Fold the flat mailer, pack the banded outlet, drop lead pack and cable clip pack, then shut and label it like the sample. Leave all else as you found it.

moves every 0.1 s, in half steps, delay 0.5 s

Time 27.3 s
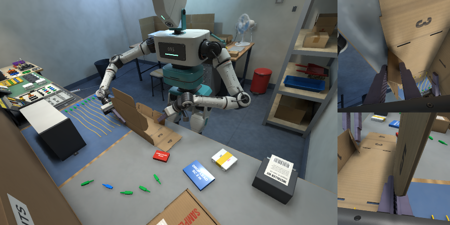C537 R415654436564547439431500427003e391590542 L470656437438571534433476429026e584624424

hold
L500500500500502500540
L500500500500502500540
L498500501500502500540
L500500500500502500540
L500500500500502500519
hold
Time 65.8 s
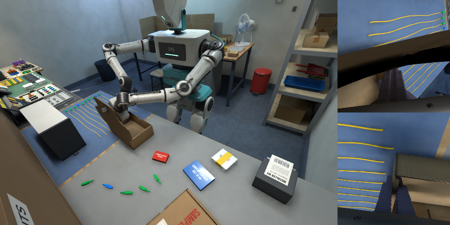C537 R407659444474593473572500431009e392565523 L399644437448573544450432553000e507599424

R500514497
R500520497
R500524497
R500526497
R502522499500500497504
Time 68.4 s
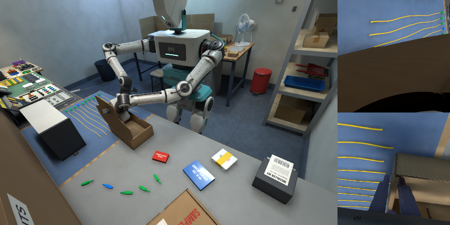C537 R407658444474593473572500431021e392565523 L399645436447572545450431553000e507600424

L502500499
R499502498500500500510 L515480490
L542462476
R504486502 L576460457496500498540
R508464507 L604474444493502495540e588506437
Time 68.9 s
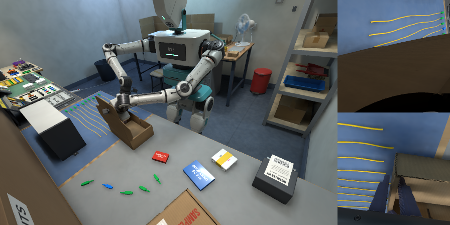C537 R407659444474593473572500431021e392565523 L399645436447572545450431553000e507600424

R509444511 L617488439489502493540
R510428512 L623498436487502490540
R507430512e501456517 L625506438486504489540
R498444510e501464517 L625506438486504489540
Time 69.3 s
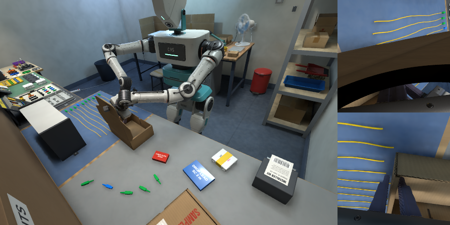C537 R407659444474593473572500431024e392565523 L405639433449574543448433554000e511600420

R488448507502504496500 L626506437486504489539
R479442509501514489500 L626508437486504489500
R475438510500534477522 L628514435484504487500
R471438508500558462500 L625508438486504489500
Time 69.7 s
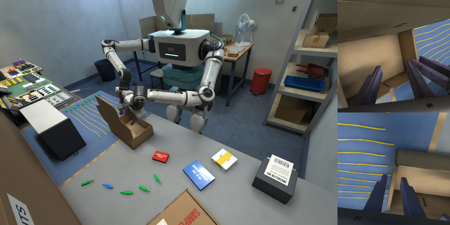C537 R409645446474593472572500431031e392560526 L431637419453581536446442560063e531601408

R469436507499570452500 L625506438486504489500e597474496
R469436507500574449500 L623506436486502489500e597468502
R468438505500574449500 L625506438486502489500
R464442500500574449500 L625506438484504490500
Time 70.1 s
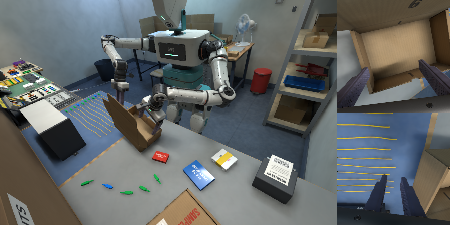C537 R406633448478594475567496425031e391553531 L458638406460588527443453568112e553600402

R458450490500574449500 L623506436484504490500
R453460474500572449500 L622506438486502489500
R450476461499568452500 L622508438486502489500
R451488452499564457500e502510468 L622510438483502488500
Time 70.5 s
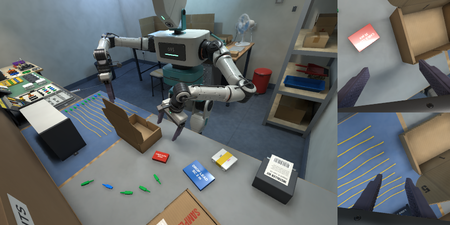C537 R399619450501598480515480403053e391551537 L485640392468593517441466573112e574595401

R461502452499546470500 L622516438483502488500
R476516458500522487500 L620526439484502490500
R490520469 L611530444487502490500
R497510484498500501500 L593530453488502492500
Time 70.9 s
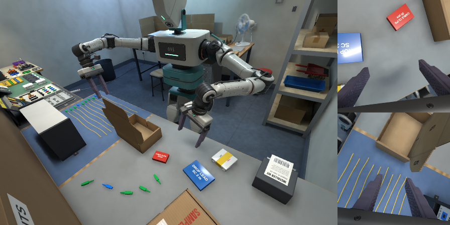C537 R390608446527592472455486412053e390553538 L512641378475597506441479578112e593588405

L562522468491502495500
L527510489495500497500
L506502498
hold
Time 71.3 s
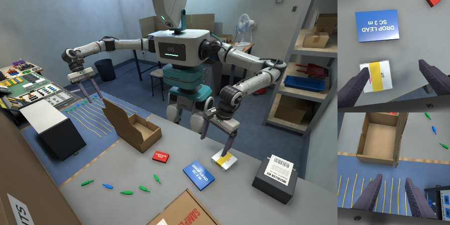C537 R383610437535587464431498428053e391556530 L538645365482598495441494581112e608579413

hold
hold
hold
R501498502 L498498501
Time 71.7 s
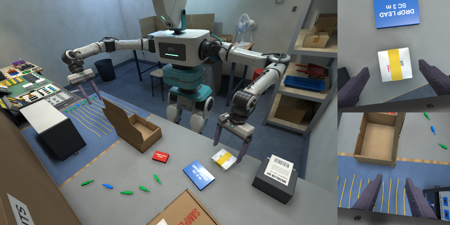C537 R383610436535586463431497428053e391557528 L549649360485598490442500581112e613574417

R501496502
hold
R500500500
hold
L500504500500500500496
L497520503
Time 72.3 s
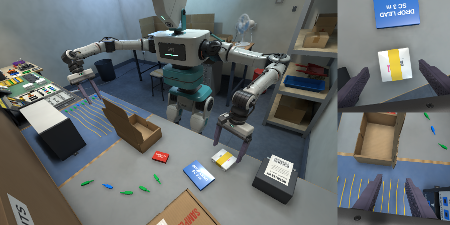C537 R383610436534586463431497427053e391557529 L549648360486598490442500581112e613574417

L494542502
L496560501
L498564501
L500550500
L500532500
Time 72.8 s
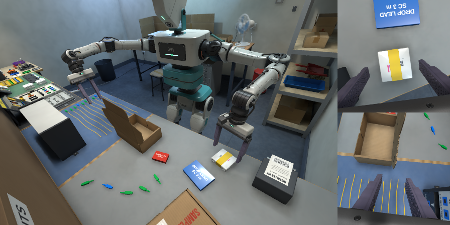C537 R383610436534586463431497427053e391556529 L549649360486598490442500581112e613574417

L500514500
hold
hold
L500502500500502500474
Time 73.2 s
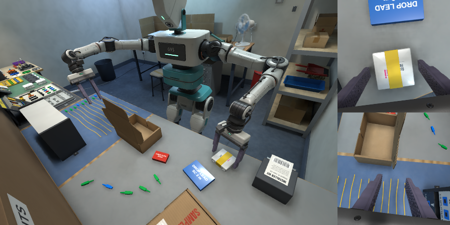C537 R383610436534586463431497427053e391556529 L548661360486598490442500581108e612578416

hold
hold
hold
hold
hold
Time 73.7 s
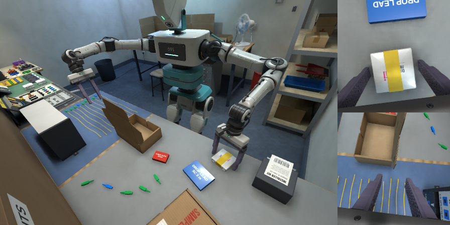C537 R383610436534586463431497427053e391556529 L548664360486598490442500581108e611579416

L500500500
L500488500500498500496
L500470500
L499440498500500500500
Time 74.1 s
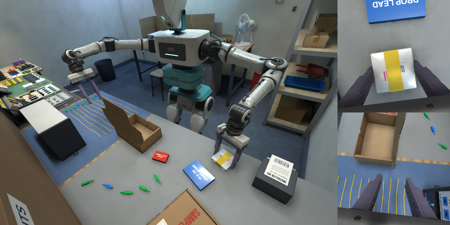C537 R383610436534586463431497427053e391556529 L548664360486598490442500582085e611579416

L500422500
L500444500
L500480500
hold
hold
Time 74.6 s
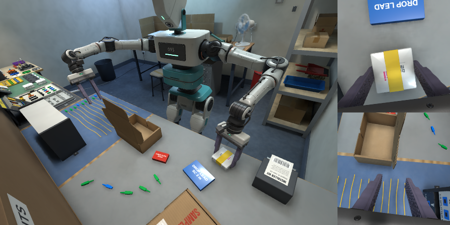C537 R383610436534586463431497427053e391556529 L548660360486598490442500581085e612578416

L483470514
L464442532
L439440555500496500500
L417456575502492499500
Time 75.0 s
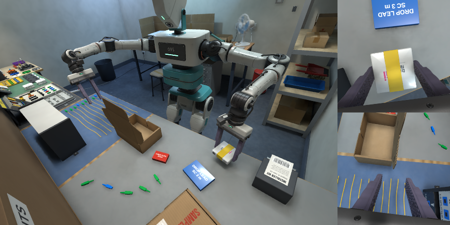C537 R383610436534586463431497427053e391556529 L548650360486598490442500581085e613575417

L406476584502492499500e459528469
L401490588501492502500e445536464
L400496589501492502500e433546462
L401498590501492502500
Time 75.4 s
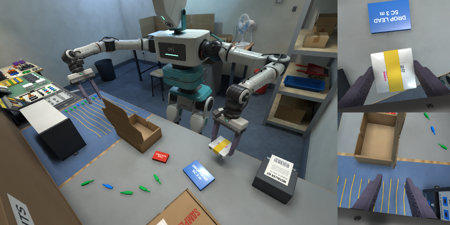C537 R383610436534586463431497427053e391556529 L543642365486598489441500581085e613575417

L400498589501492502500
L398500587503490500500
L392498577503490500500e372534469
L384498563501492502500e366506474
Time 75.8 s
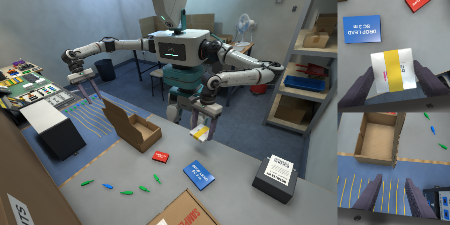C537 R383610436534587463431497427053e391556529 L522638383487598489436501577085e605581411

L375498542501492502500e366482480
L369498526501492502500e367484494
L367498517500492503500e369492510
L366498516500494503500e372492523
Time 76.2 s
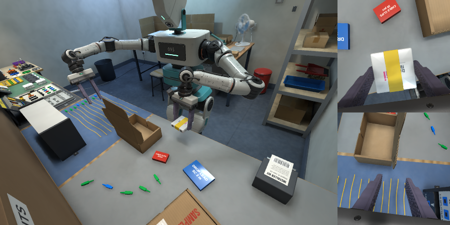C537 R383610436534587463431497427053e391556529 L500637402488599488431500573085e583592402

L365500514e376488534
L369508513500500503500e389488541
L394544509
L423580500
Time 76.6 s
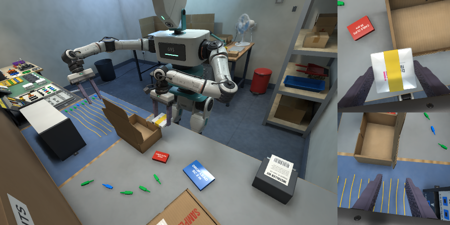C537 R383610436534587463431497428053e391556529 L473637410489599488427500568085e553591398

L458596496
L484590493
L498570494
L500548497
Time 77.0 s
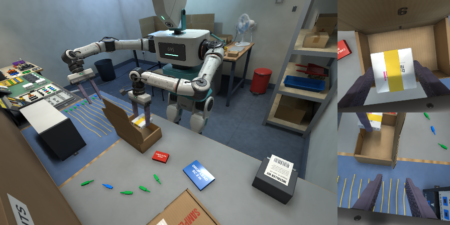C537 R383610436534587463431497427053e391556529 L444638414490599488425501566085e525588405

L502528499
L502514499500500500515
hold
hold
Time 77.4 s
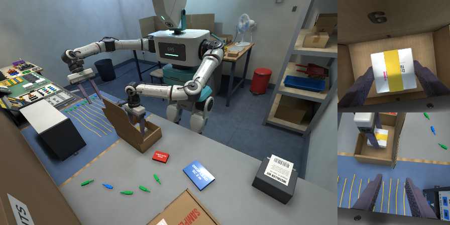C537 R383610436534586463431497427053e391556529 L436657413489599487425500566085e518595412

L498500501
hold
L500500500
hold
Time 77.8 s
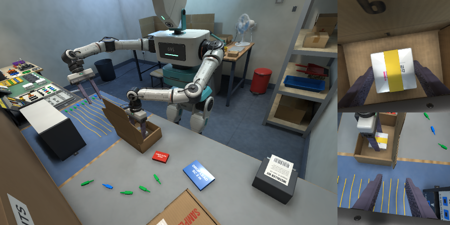C537 R383610436534586463431497427053e391556529 L437662413488599487425500566085e519598413

L500492500
L500480500
L501452502
L505428503
L511416501
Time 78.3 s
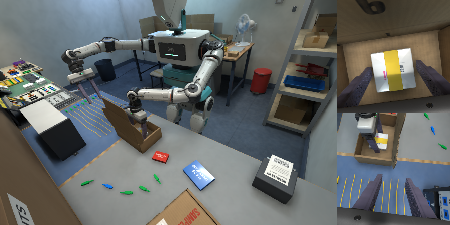C537 R383610436534586463431497427053e391556529 L436662413488599487425500567100e519598413

L523422494500498500511
L549436468500488500500
L574452443502476499500
L589476423502464499500
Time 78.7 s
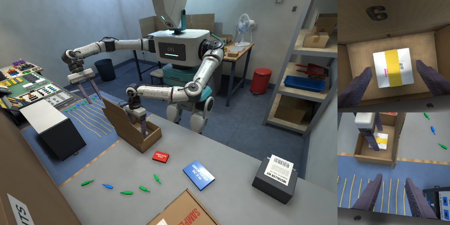C537 R383610436534586463431497427053e391556529 L437655413488598487425500567100e519596412

L593498417500456497500
L593508415499452498500
L592508413500452500500e578500478
L595508413502452499500
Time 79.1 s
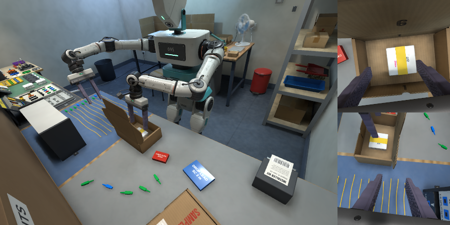C537 R383610436534586463431497427053e391556529 L445639409489598486421499562104e523591408

L595506413500454497500
L592508413499454498500
L592508413499452498500
L593506412500452500500
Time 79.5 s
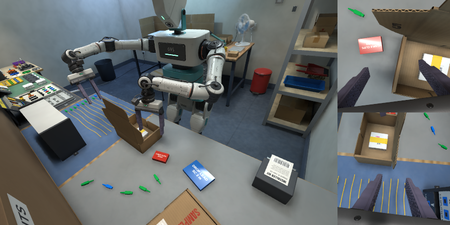C537 R383610436534586463431497427053e391556529 L465638391494598484406499533111e539592401

L595510413500454500500e552486497
L593518415499454498500
L587526420499454498500
L573534431499460498500
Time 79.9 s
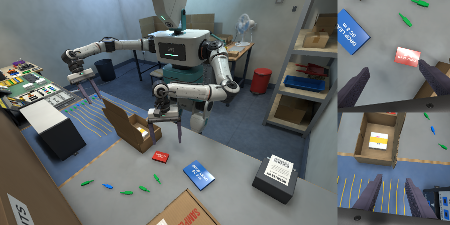C537 R383610436534586463431497427053e391556529 L485640372500599483400500498111e555591398

L558532445497470500500
L533520471498484501500
L511506491500494500500
hold
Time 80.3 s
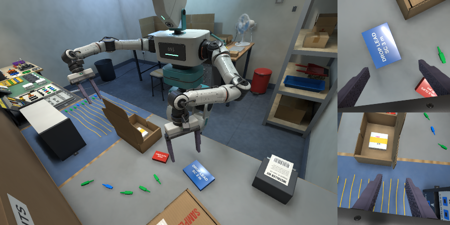C537 R383610436534586463431497427053e391556529 L506643353506599485407500463111e566589398

hold
L496522501499502498496
L494544499
L496560498500500500500
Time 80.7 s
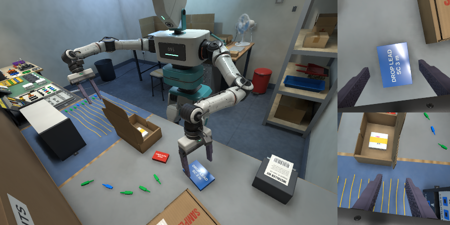C537 R383610436534586463431497427053e391556529 L516649344509599486416500446111e569590399

L500564500
L498552501
L500532500
L500514500
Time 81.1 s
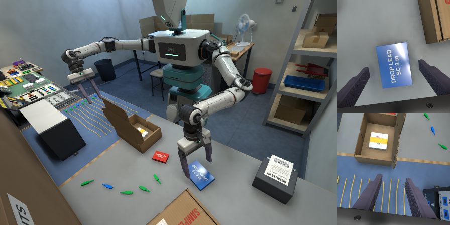C537 R383610436534586463431497427053e391556529 L515652344510598486416500446111e568591399

hold
hold
L500502500500500500473
hold
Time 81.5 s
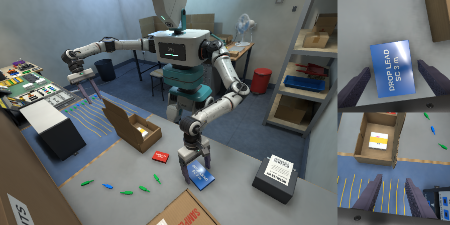C537 R383610436534586463431497427053e391556529 L515663343510599486416500446107e567596400

hold
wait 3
L503500500
L501488502
L500470500
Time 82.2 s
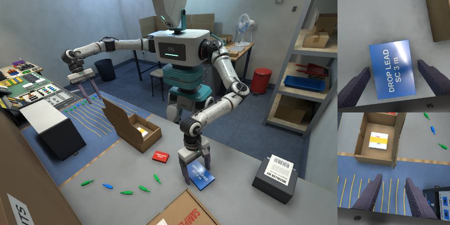C537 R383610436534586463431497427053e391556529 L515664343509598485416500446107e567597400

L499438498
L500422500e504466489
L500444500
hold
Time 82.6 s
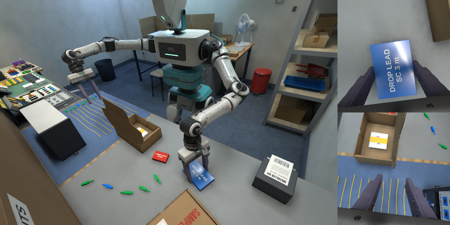C537 R383610436534586463431497427053e391556529 L515664343509598485416500446083e567597400

L500500500
hold
L497494503500502500500
L487468513500506500500
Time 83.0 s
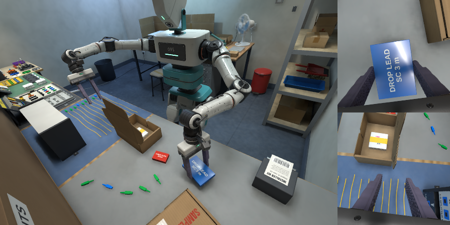C537 R383610436534586463431497427053e391556529 L515653343509598485416500446083e568592399

L471440528500514500500
L443440554500534500500
L419458578500552500500
L408478593502560499500
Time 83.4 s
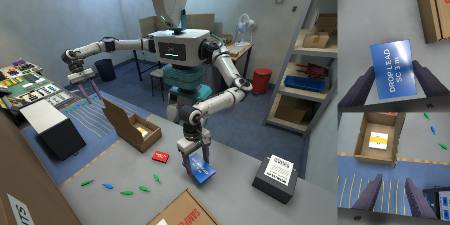C537 R383610436534586463431497427053e391556529 L515650343509598485416500446083e568591399

L405492595502562499500e460502499
L403498596500562500500e453502499
L402496595501562502500e447504501
L400496593503560500500
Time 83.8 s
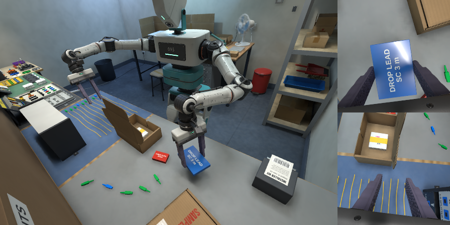C537 R383610436534586463431497427053e391556529 L508641350507598484409500458083e567589398

L399498592501560502500
L398500590500562500500
L397498589500558500500
L397498589501544502500
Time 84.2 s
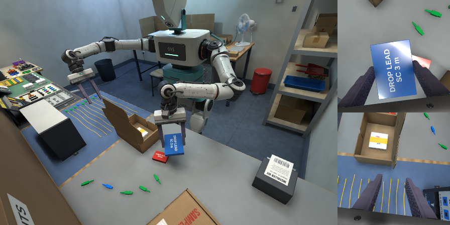C537 R383610436534586463431497427053e391556529 L488638370500598482400500503083e559589398

L398502587501526502500e408492533
L404522578500512500500e412496540
L415546563
L447568533
